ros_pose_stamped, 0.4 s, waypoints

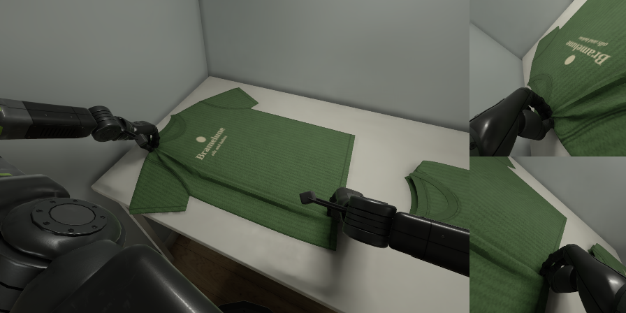R 445 17 14, 1 1 -100, 98 20 1, 0, tips 16 58 116, 25 51 123, 4 53 123, -12 54 122, -28 55 109. L 322 620 16, 0 10 -99, -98 -20 -2, 0, tips 15 -42 122, 20 -58 125, 5 -57 125, -12 -52 122, -28 -54 110. Base. Head 37 46. Camera 81 50 562, 52 42 -75, 60 -80 -3
right_pose: {position: {x: 0.4447, y: 0.0174, z: 0.0137}, orientation: {x: 0.632, y: 0.775, z: 0.007, w: 0.001}}
right_gripper: {position: 0.0000}
right_thumb: {thumb_x: 0.0159, thumb_y: 0.0578, thumb_z: 0.1158}
right_index: {index_x: 0.0250, index_y: 0.0511, index_z: 0.1228}
right_middle: {middle_x: 0.0038, middle_y: 0.0530, middle_z: 0.1229}
right_ring: {ring_x: -0.0123, ring_y: 0.0536, ring_z: 0.1219}
right_little: {little_x: -0.0279, little_y: 0.0552, little_z: 0.1091}
left_pose: {position: {x: 0.3220, y: 0.6202, z: 0.0158}, orientation: {x: -0.772, y: 0.633, z: 0.034, w: 0.039}}
left_gripper: {position: 0.0000}
left_thumb: {thumb_x: 0.0154, thumb_y: -0.0424, thumb_z: 0.1225}
left_index: {index_x: 0.0203, index_y: -0.0576, index_z: 0.1249}
left_middle: {middle_x: 0.0050, middle_y: -0.0572, middle_z: 0.1248}
left_ring: {ring_x: -0.0124, ring_y: -0.0519, ring_z: 0.1221}
left_little: {little_x: -0.0277, little_y: -0.0543, little_z: 0.1095}
base: {forward: 0.0000, left: 0.0000, turn_left: 0.000}
head: {pan: 0.648, tilt: 0.798}

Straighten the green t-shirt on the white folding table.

right_pose: {position: {x: 0.4435, y: 0.0179, z: 0.0115}, orientation: {x: 0.632, y: 0.775, z: 0.005, w: 0.001}}
right_thumb: {thumb_x: 0.0173, thumb_y: 0.0561, thumb_z: 0.1159}
right_index: {index_x: 0.0203, index_y: 0.0477, index_z: 0.1211}
right_middle: {middle_x: 0.0045, middle_y: 0.0521, middle_z: 0.1227}
right_ring: {ring_x: -0.0123, ring_y: 0.0515, ring_z: 0.1219}
right_little: {little_x: -0.0280, little_y: 0.0543, little_z: 0.1091}
left_pose: {position: {x: 0.3210, y: 0.6203, z: 0.0118}, orientation: {x: -0.772, y: 0.633, z: 0.037, w: 0.036}}
left_thumb: {thumb_x: 0.0206, thumb_y: -0.0755, thumb_z: 0.1034}
left_index: {index_x: 0.0195, index_y: -0.0366, index_z: 0.1158}
left_middle: {middle_x: 0.0049, middle_y: -0.0462, middle_z: 0.1197}
left_ring: {ring_x: -0.0124, ring_y: -0.0522, ring_z: 0.1220}
left_little: {little_x: -0.0277, little_y: -0.0533, little_z: 0.1095}
base: {forward: 0.0000, left: 0.0001, turn_left: 0.000}
